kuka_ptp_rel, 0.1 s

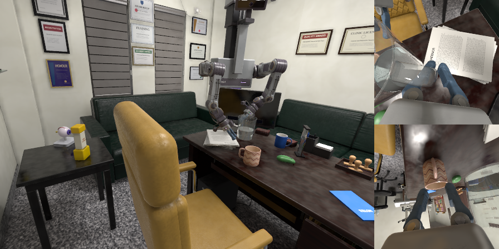R joints 97 1 -7 96 -44 18 -66, 395 -113 155, 34 56 -76, -86 51 0, 34. L joints 106 -8 6 125 -41 22 -112, 229 11 205, 1 -67 -74, -96 21 -20, 5. Torso joints 629. Base. Camera 1370 -628 578, -93 20 -32, 20 98 4

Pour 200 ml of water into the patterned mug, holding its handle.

R: PTP_REL {A1 -0.85, A2 -0.05, A3 0.19, A4 -0.98, A5 0.24, A6 0.02, A7 0.23}
L: PTP_REL {A1 0.13, A2 -0.03, A3 0.01, A4 -0.37, A5 0.20, A6 -0.70, A7 0.74}
L: GRIP(0.2)
